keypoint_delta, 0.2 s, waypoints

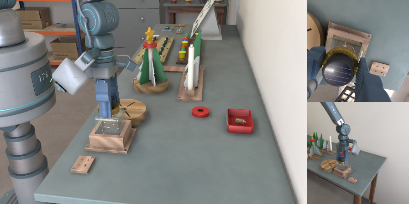R -138 390 718, -1 100 -7, -18 -7 -98, 58. Base. Camera 500, -1 45 89, 100 3 0

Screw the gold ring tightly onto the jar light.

R499502502502499487492499510 B500500500
